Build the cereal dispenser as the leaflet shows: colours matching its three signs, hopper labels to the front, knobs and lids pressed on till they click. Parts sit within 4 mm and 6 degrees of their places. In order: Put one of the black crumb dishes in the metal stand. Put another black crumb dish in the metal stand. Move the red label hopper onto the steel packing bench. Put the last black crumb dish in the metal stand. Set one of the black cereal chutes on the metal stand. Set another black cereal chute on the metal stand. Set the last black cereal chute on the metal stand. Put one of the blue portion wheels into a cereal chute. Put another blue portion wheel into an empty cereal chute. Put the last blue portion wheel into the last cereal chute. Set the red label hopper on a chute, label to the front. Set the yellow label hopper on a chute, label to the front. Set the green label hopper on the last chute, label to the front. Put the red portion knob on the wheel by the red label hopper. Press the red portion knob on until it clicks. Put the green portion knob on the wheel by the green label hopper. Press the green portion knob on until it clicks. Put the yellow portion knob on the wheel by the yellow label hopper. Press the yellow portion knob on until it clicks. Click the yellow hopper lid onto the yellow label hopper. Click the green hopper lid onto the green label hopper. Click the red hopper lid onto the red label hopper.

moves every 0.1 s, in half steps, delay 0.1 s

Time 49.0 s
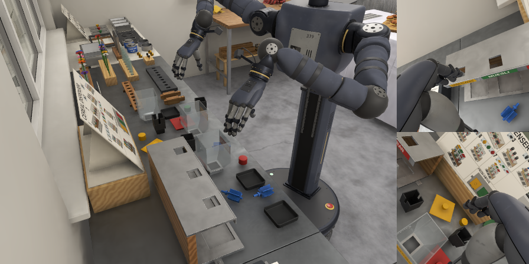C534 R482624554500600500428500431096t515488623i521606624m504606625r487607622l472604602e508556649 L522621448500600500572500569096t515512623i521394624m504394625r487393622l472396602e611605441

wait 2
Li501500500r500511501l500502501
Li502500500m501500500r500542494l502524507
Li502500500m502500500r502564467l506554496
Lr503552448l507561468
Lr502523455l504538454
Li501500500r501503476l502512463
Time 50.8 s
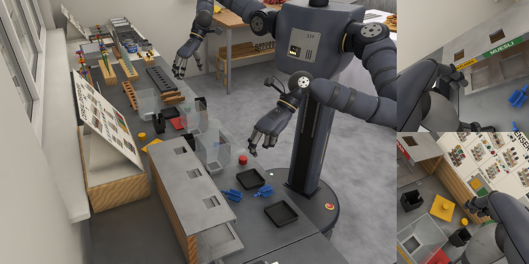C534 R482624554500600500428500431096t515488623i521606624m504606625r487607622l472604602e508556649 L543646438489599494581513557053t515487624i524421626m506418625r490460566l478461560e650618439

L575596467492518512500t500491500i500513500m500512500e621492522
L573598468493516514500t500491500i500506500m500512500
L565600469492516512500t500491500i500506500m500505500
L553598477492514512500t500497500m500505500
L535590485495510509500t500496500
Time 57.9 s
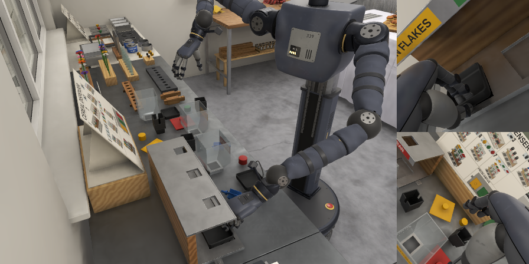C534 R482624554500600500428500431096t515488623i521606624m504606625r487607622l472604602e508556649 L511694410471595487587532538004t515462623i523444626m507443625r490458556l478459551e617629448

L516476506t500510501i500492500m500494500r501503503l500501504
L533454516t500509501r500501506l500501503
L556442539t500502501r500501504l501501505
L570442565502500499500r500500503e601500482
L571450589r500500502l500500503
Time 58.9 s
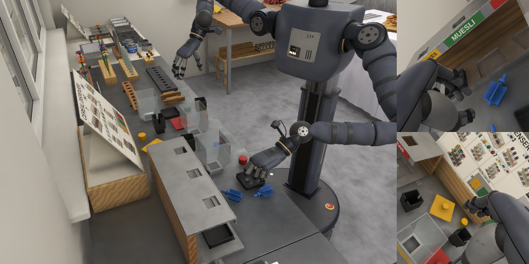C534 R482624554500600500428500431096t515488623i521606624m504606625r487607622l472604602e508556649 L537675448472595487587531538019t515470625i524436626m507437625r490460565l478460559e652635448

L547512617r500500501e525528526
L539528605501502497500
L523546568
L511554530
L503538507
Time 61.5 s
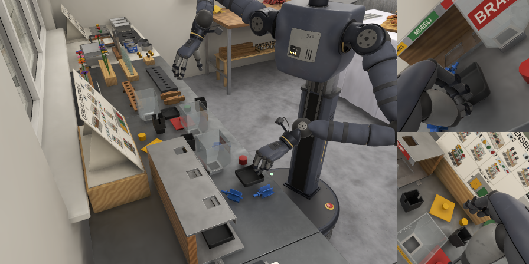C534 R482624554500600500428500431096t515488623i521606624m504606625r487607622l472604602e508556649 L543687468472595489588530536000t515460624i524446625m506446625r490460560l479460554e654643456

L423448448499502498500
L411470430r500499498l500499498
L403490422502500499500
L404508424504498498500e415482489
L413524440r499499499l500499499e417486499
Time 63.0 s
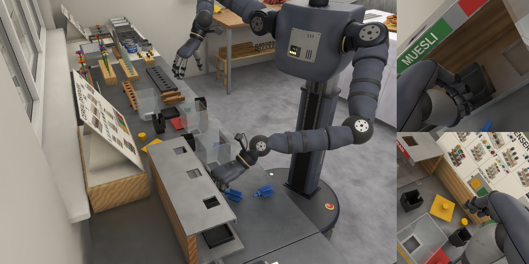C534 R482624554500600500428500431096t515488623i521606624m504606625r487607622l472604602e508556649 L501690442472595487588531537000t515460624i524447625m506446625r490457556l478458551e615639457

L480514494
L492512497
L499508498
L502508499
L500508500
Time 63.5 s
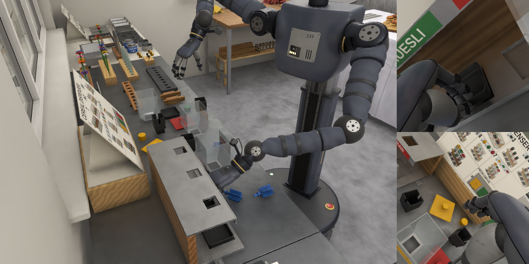C534 R482624554500600500428500431096t515488623i521606624m504606625r487607622l472604602e508556649 L498693441471595486587532538000t515460624i524447625m506446625r490457556l478458551e612640459

L501504502
hold
hold
hold
Lt500495499i499504499m500503499
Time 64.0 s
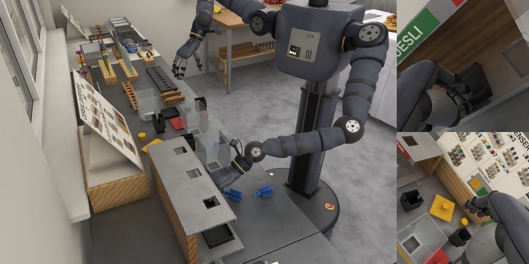C534 R482624554500600500428500431096t515488623i521606624m504606625r487607622l472604602e508556649 L498694441471595486587532538000t514460624i524446625m506446625r490457556l478458551e612640460

L500498500t499500500i500501500m500501500
Lt500502500i500499500m500499500
Lt500503500i500497500m500497500
Lt500503500i500496500m500496500
L502498499t500507500i500493500m500493500r500501502l500501502
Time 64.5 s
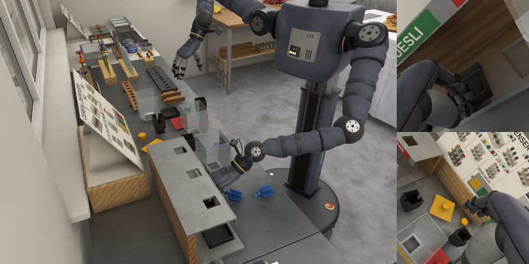C534 R482624554500600500428500431096t515488623i521606624m504606625r487607622l472604602e508556649 L498694441471595486587532538004t514462624i524444626m506443626r490457556l478458551e612640460

L508482503t501508500r500504503l500501504
L518466507t501507500r500501505l500501503
L545452518501504497500t501502501r500501503l501502503
L573446527500508496500r500499505l501502503e573482457
L595452533500516491500t500499500l501501504e589468448
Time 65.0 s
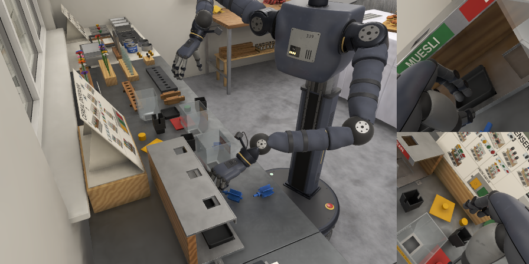C534 R482624554500600500428500431096t515488623i521606624m504606625r487607622l472604602e508556649 L507684445472595487588531535017t515470625i524438626m506437626r490459561l478461556e623638454

L608464538503524486500r500499503
L612480536504530483500r500500502
L607494534504530483500l500500501
L591500528503524486500
L569502522502518490500r500501501
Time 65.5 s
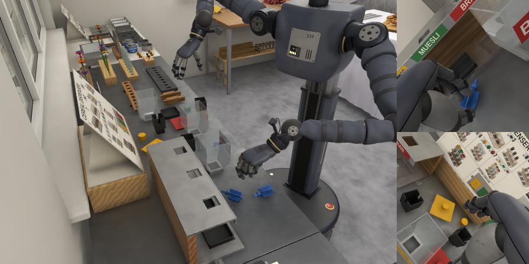C534 R482624554500600500428500431096t515488623i521606624m504606625r487607622l472604602e508556649 L535679454482598493597519514017t515469624i524438626m506437626r490459565l478461559e646628444

L539504514504510494500
hold
L500500500
hold
hold
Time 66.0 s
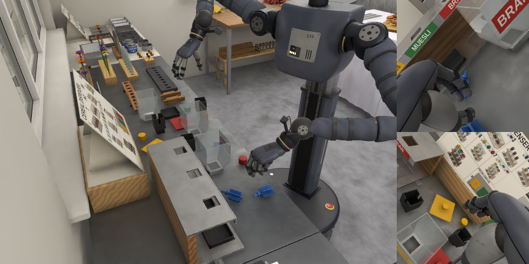C534 R482624554500600500428500431096t515488623i521606624m504606625r487607622l472604602e508556649 L540680456484599495598516510017t515469624i524438626m506437626r490460566l478461559e649626443

hold
R502496499 L500496500
R500488500e500488500 L500488500e499484498
R500474500e500474500 L500476500e499470498
R500462500e500462500 L500462500e500460500
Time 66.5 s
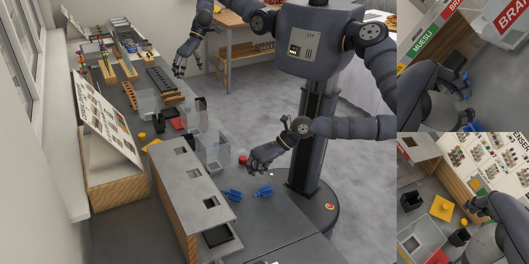C534 R482621554500600500428500431096t515488623i521606624m504606625r487607622l472604602e508553649 L540677456484599496598516510017t515469624i524438626m506437626r490460566l478461559e649623442

R501452502e503456501 L502452499e502456499
R501446502e503452503 L502446499e501454497
R500452500e503456501 L500452500e500456500
R500458500e500458500 L500458500e500458500
R500460500e500460500 L500460500e500458500
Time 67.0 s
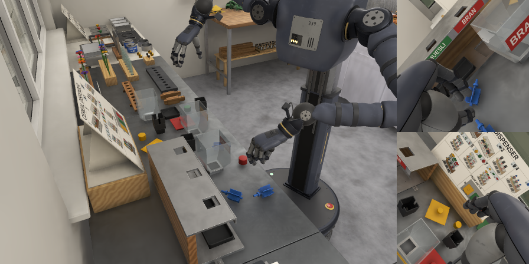C534 R482609554500600500428500431096t515488623i521606624m504606625r487607622l472604602e509541649 L540664455484599495598516510017t515469624i524438626m506437626r490460566l478461559e649611442

R500458500e500458500 L500458500e500458500
R500458500e499458498 L501458502e500458500
R500458500e499458498 L501458502e500458500
R500458500e500458500 L500458500e500458500
R500458500e500458500 L499456498e500458500
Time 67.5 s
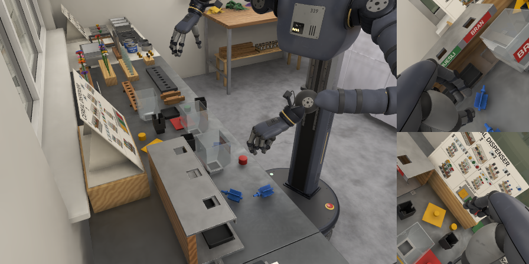C534 R482597554500600500428500431096t515488623i521606624m504606625r487607622l472604602e509530649 L540653456484599495598516510017t515469624i524438626m506437626r490460566l478461559e649599442

R500458500e500458500 L500458500e500458500
R500458500e500458500 L500460500e500458500
R502460499e500460500 L500460500e500460500
R502468499e497464499 L500468500e499464503
R500480500e496474500 L500480500e499472503
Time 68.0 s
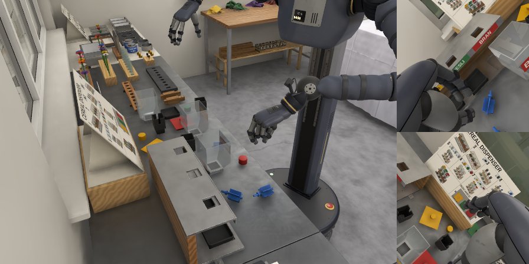C534 R482587554500600500428500431096t515488623i521606624m504606625r487607622l472604602e509519649 L540642456484599495598516510017t515469624i524438626m506437626r490460566l478461559e649589442

hold
hold
hold
hold
hold
B502500499
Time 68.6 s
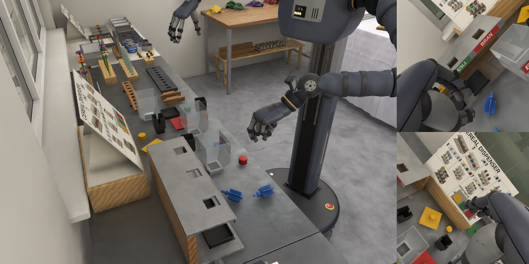C534 R482586554500600500428500431096t515488623i521606624m504606625r487607622l472604602e508517649 L540641455484599496598516510017t515469624i524438626m506437626r490460566l478461559e649587442

B509500494
B522500484
B536499474
R489506494 L489504496 B547499466
B555498461
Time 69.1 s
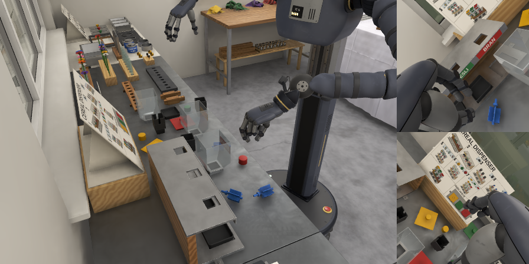C534 R474585554499600500424499435096t515488623i521606624m504606625r487607622l472604602e504517647 L527641453484599496598517505017t515469624i524438626m506437626r490460566l478461559e630587431

B561498457
B563497456
R502498504 B561498458
B555498462
B547498468
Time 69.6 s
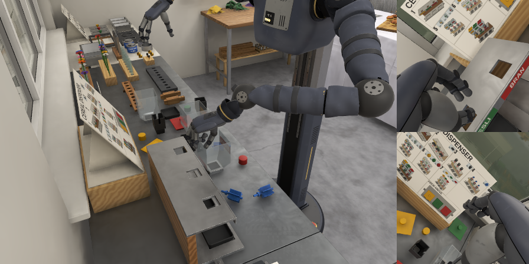C534 R447586556500600500415500448096t515488623i521606624m504606625r487607622l472604602e493517643 L484641448484599499598516490017t515469624i524438626m506437626r490460566l478461559e584587410

B537499474
B524499485
R510496502 L509496500 B510500494
hold
hold
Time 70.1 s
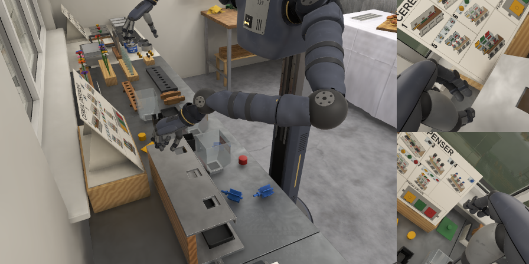C534 R436586558501600500411501454096t515488623i521606624m504606625r487607622l472604602e488517642 L465642447484599500597516483017t515469624i524438626m506437626r490460566l478461559e567587405

hold
hold
hold
hold
hold
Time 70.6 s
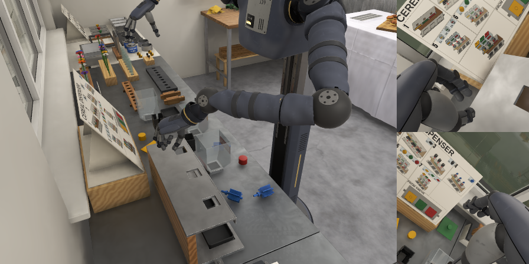C534 R437586558500600500411500454096t515488623i521606624m504606625r487607622l472604602e489517642 L466641447484599500597516483017t515469624i524438626m506437626r490460566l478461559e567587405

hold
hold
Li500499499
Lt500507502i501489501m501496500r500500501
Lt499529502i501466499m501478501r499499514l501501505
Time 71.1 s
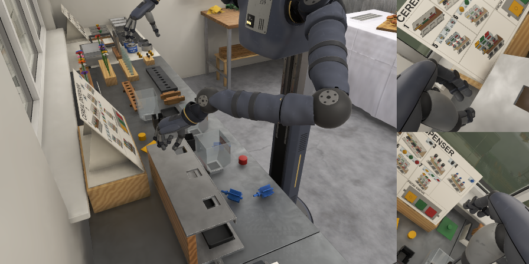C534 R437586558500600500411500454096t515488623i521606624m504606625r487607622l472604602e489517642 L466641447484599500597516483017t515469624i524438625m506437626r490460566l478461559e567587405

Lt499550494i500446490m500453495r496476542l499493530
Lt498555483i498450485m498443485r495436545l494459545
Lt498541481i496465483m497459485r497418525l489421524
Lt498521485i497483488l491422495
Lt502508493m499490493r503472492l495453479
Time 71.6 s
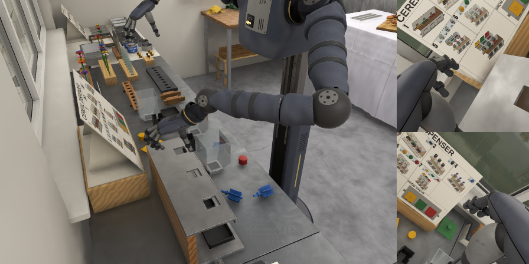C534 R437586558500600500411500454096t515488623i521606624m504606625r487607622l472604602e489517642 L466641447484599500597516483096t513532611i522375611m505377613r486391614l470405604e567587405

Lt503502497r502486492l501485486
L504500505500502500500t502497503i500504504m500504504r501499502l503504504
L524500525499514498500t501490508i500510509m500505504r500501503
L545500548496530495500t500491507m500505504
L560498568495544493500t500496504m500505504r500505504
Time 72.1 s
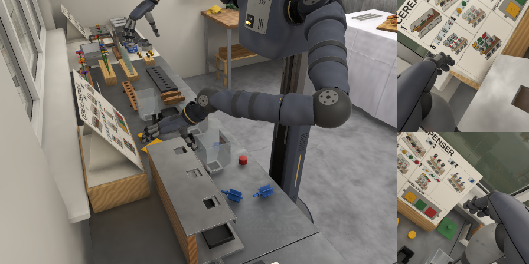C534 R437586558500600500411500454096t515488623i521606624m504606625r487607622l472604602e489517642 L469641451485599500596515476096t515531612i521377613m504375613r488376610l471383592e569586404

L571500583494554492500t500499501
L577502586495558489500
L574502585495560489500t500498501
L574506584496560491500t500500499i500502501m500501501
L570514581498558490500t500496502i500504502m500502501e467492504
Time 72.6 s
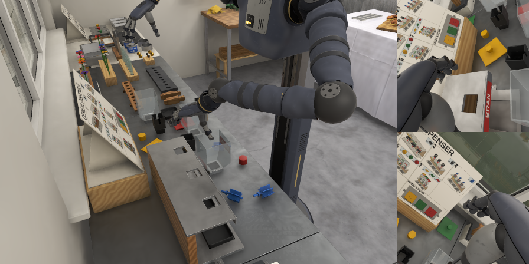C534 R437586558500600500411500454096t515488623i521606624m504606625r487607622l472604602e489517642 L489642472493600500573505432096t515527615i521380616m504380617r488380613l471383593e566581402

L564530572498556490500t500499500i500500499m500500499
L552542560499552492500i500498499m500500499
L531554537499532494500t500501500
L511556515500514496500t500501500i500499500
L503538503
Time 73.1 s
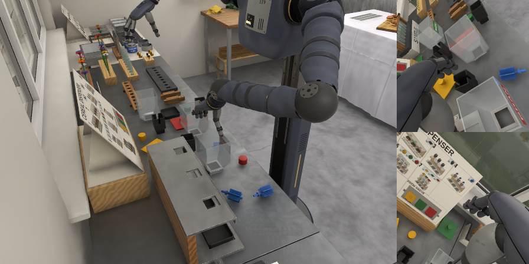C534 R437586558500600500411500454096t515488623i521606624m504606625r487607622l472604602e488517642 L502652487500600500539500408096t515525615i521380616m504381617r488380613l471383593e558585406

hold
hold
hold
hold
L500500500
L500516500t500497502i500501501m500499500r500503502l501502502
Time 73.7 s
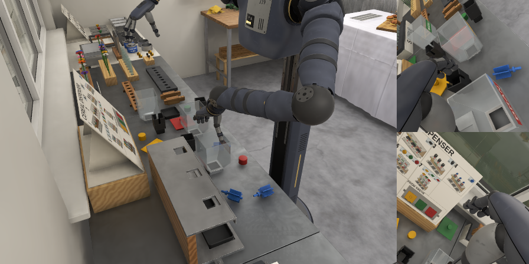C534 R437586558500600500411500454096t515488623i521606624m504606625r487607622l472604602e488517642 L502655488501600500538500408096t515526615i521380616m504381617r488380613l471383593e558585406

L499542498t500495502i500503501m500501500
L501552497499500503500t500498501i500503502m500502502
L500542500t500498500i500503501m500501500l500501501
L500524500t500493503i500505502m500502501
L500510500t500501500i500500501m500501502
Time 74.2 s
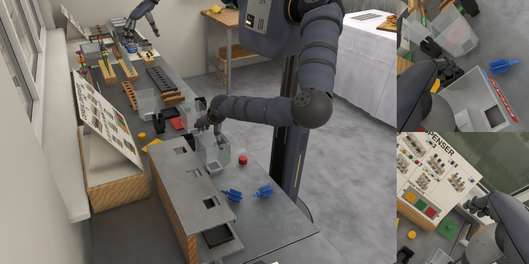C534 R437586558500600500411500454096t515488623i521606624m504606625r487607622l472604602e489517642 L502665487500600500538500408096t515522617i521384618m504382617r488383615l472386595e558590409

Lt500500501i500499500m500500501
Lt500494502i500503501m500502501
Lt500502499i500500499m500501500
hold
Li500497499
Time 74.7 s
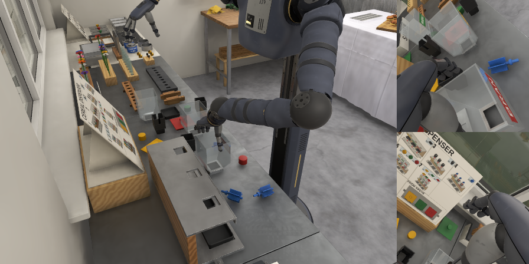C534 R437586558500600500411500454096t515488623i521606624m504606625r487607622l472604602e489517642 L502666487499600500539500408096t515519619i521386618m504383619r488383615l472386595e559590409

L500498500
hold
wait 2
Lt495497501i501503502m500505502r499508503
Lt495490505i501508503m500508502r498508503
Lt496491504i501508503m500508502r499508503
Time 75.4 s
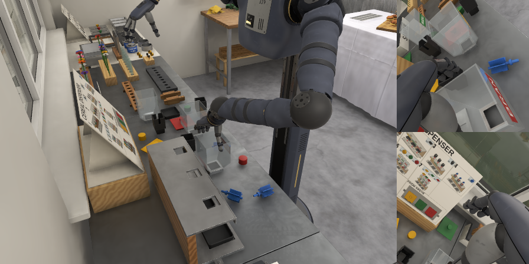C534 R437586558500600500411500454096t515488623i521606624m504606625r487607622l472604602e488517642 L502665487499600500539500408096t511519619i522387619m504388620r487389618l472386595e559590409

Lt497494503i500508503m500508502r500508502
Lt496497501i500508503m500507502r500508502
Lt494500499i500508502m500507501r500508502
Lt495498499i500508502m500507501r500508501
Li499508501m500506501r501508501
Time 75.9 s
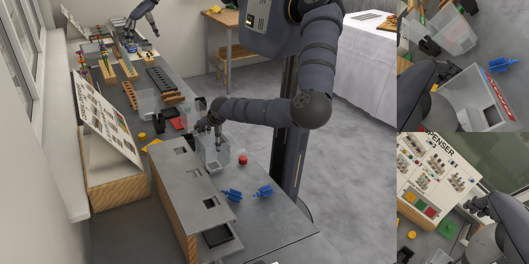C534 R437586558500600500411500454096t515488623i521606624m504606625r487607622l472604602e488517642 L502665487499600500539500408096t505514620i522400623m504399623r487400620l472386595e559590409

Li499508501m500505501r501508501
Li499508501m499505501r501508501
Li499508501m499505502r500508501
Li499508501r500506500
L499496498m499505501
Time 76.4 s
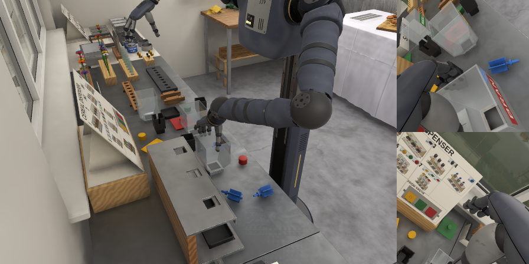C534 R437586558500600500411500454096t515488623i521606624m504606625r487607622l472604602e489517642 L502665487499600500539500408096t505516619i521405624m503404625r487404621l472386595e559590409

L500478496m500506501
L506454489501498497500
L521438463501494497500
L540436432500490500500
L555446411500488500500e596430454
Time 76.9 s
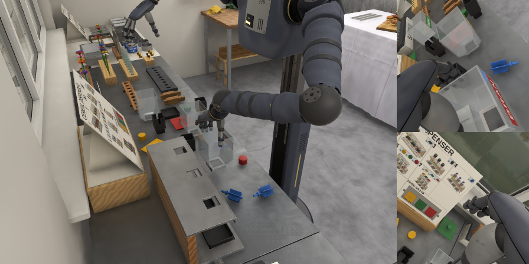C534 R437586558500600500411500454096t515488623i521606624m504606625r487607622l472604602e489517642 L506654479500600500542500409096t505517619i521405624m503405625r487405621l472386595e567582402

L563460398502488499500e607428464
L564472391502488499500e614428476
L564482391502488499500
L564490391501488497500
L563494390499488498500
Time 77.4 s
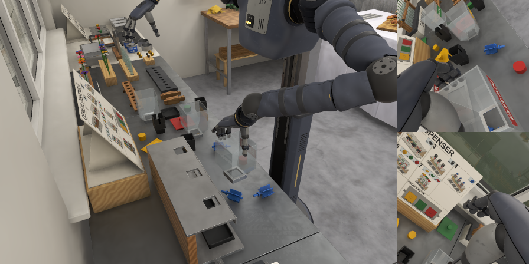C534 R437586558500600500411500454096t515488623i521606624m504606625r487607622l472604602e489517642 L523647451500600502552502415096t505518619i521405624m503405625r487405621l472386595e597563397

L563498390499488498500
L565500389500488500500
L566506391502488499500
L562510392502488499500
L558522398499488498500
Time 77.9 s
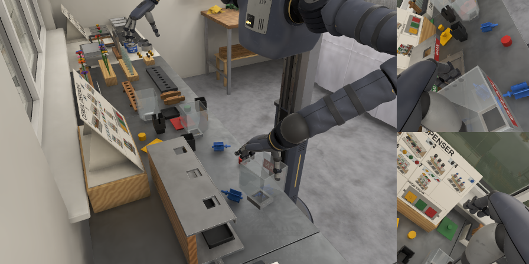C534 R437586558500600500411500454096t515488623i521606624m504606625r487607622l472604602e489517642 L541648421500600503562502422096t505520618i521406624m503405626r487405621l472386595e615552402

L552534410499488498500
L537546440499492498500
L519548468500494500500
L506530489
L501510497
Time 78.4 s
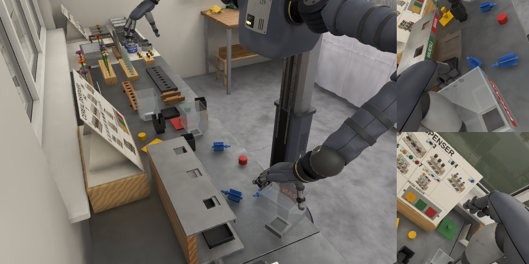C534 R437586558500600500411500454096t515488623i521606624m504606625r487607622l472604602e489517642 L549658407500600503568502426096t504520618i521406624m503406626r487405621l472386595e614554402

hold
hold
L501498502
hold
L498508501501500497500
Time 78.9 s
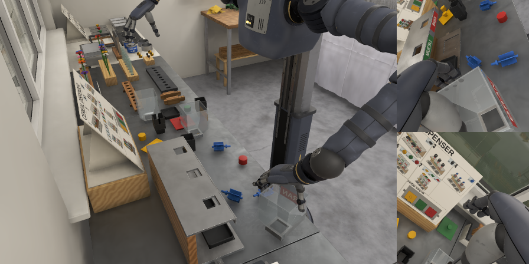C534 R437586558500600500411500454096t515488623i521606624m504606625r487607622l472604602e489517642 L549658407500600503568502426096t504520618i521406624m503406626r487405621l472386595e614554401

L497524503505500496500
L497532503507500495500
L498524501
L500514500
L501508502
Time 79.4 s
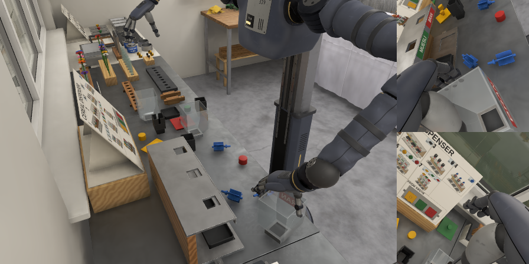C534 R437586558500600500411500454096t515488623i521606624m504606625r487607622l472604602e489517642 L548664407503600506568502426096t504520618i521406624m503406626r487405621l472386595e610558400

hold
hold
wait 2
Rr500499500
Ri501500500m501500500r500480501l501492504
Ri502500500m502500500r501448487l503463506
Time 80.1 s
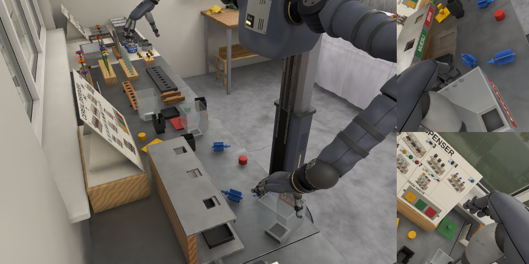C534 R437586558500600500411500454096t515488623i521606624m504606625r487606622l472604602e489517642 L548665407503600506568502426096t504520618i521406624m503406626r487405621l472386595e610558400

Rr502437457l507439486
Ri502500500r502457447l506446460
Rr502485460l505472455
Rr501499486l501496473
Rr500500498l500500491
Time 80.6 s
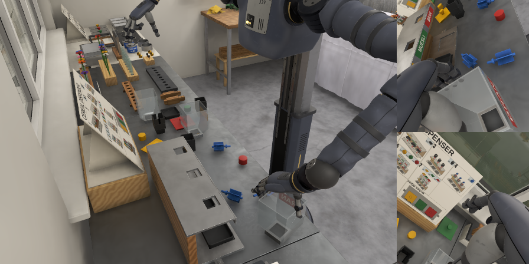C534 R437586558500600500411500454096t515488623i524605624m506606625r490540570l479538567e489517642 L548665407503600506568502426096t504520618i521406624m503406626r487405621l472386595e610558400

R500504504t500504501i500493501m500496500r500500497l500501495 L500500500t499494502i500504500m500503500r500503500
R499530518t500512501i500485501m500488500 L500498500t500498501i500501500m500501500r500501500
R499560533497498499500t500511501i500486501m500488500 Lt500501500i500499500m500499500r500499500l500499499
R503588547t500513500i500489500m500488500e518528521 Lt500502499i500498500m500498500r500498500l500498498
R508606558496500502500t500512500i500489500m500488500e520512515 Lt500503498i500497500m500496500r500496500l500496497
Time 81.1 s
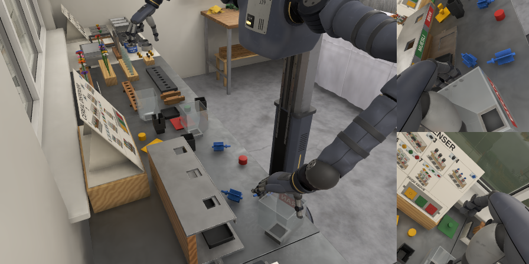C534 R437594562501600499412500453079t515499624i524591626m506595625r490540566l479539560e491523646 L548665407503600506568502426096t505521617i521405624m503405626r487405621l472386595e610558400

R517612560t500513500i500489500m500488500 Lt500504497i500496500m500495500r500495500l499495495
R527612558497502503500t500513500i500489500m501488500 Lt503506497i500484496m500483496r500483496l498492491
R536612557498502505500t500511500i500488500m501488500 Lt506508497i500480493m501481493r500480494l498492491
R544612555501504506500t500510500i500488500m500488500 L500494500t508503499
R550610555501504508500t500509500i500488500m500488500 L499468503t505498501i500493496r501494497l500499499
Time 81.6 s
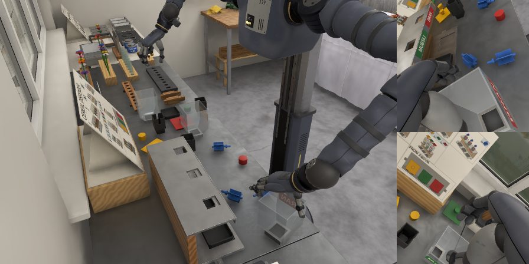C534 R443624577497600496411496454043t515517624i524573626m507576625r490540566l479539560e494531650 L548664407503600506568502426096t509530613i521387620m504386621r487385617l470377585e610558400

R552610554500504509500t500509500i500494500m500489500 L493440509t504494504l501502503
R551610552499504507500t500509500i500496500m500495500 L476428535t501495503l501504505
R552612549498504505500t500503500m500496500 L455430561498500501500t502497501l501505505
R544614546498504505500t500504500 L437440582l501505505
R535616539500504504500t500507498i499495498m500495498r500501499l500500499 L426448591498500501500l501505505
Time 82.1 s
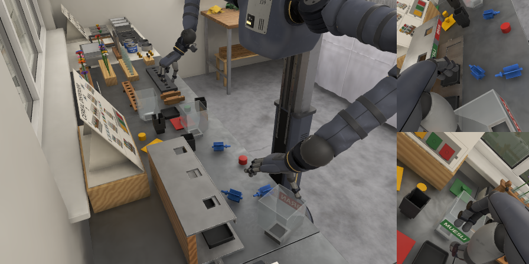C534 R456654591491599495410489458021t515528625i524564626m506564626r490540566l479539560e491546650 L542649416503600505568502426096t514524617i521383617m504382619r488383615l471381590e614552402

R524616531500504504500t500502500i500499500m500499500r500501500l501500500 L422456597498500501500l501504504
R515610524500504504500 L423462599497498503500e453522483
R508592514m500502501 L426466600
R502570505i500501500 L423466599498500501500
R500540500 L424468601498500501500
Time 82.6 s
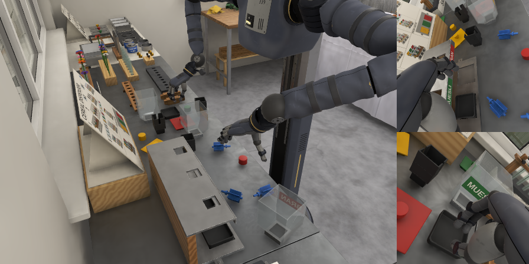C534 R461682597487599494409486460018t515530624i524563626m506563625r490541566l479539560e485568645 L521638443501600503568501426096t515524617i521383617m504382619r488383615l472385594e601559397

L423468599
L426468596498498501500
L433470591498498501500e390532502
L443474575e403522507
L457482556
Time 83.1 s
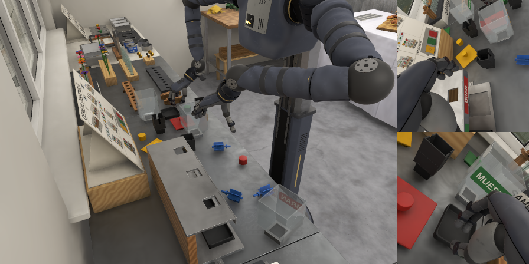C534 R461685597487599495409486461018t515530625i524563626m506563625r490541566l479539560e485569644 L502630468501600500568500427096t515524617i521383617m504382619r488382615l472385594e572568397

L478490529
L495496509499500503500
L502500499
hold
hold
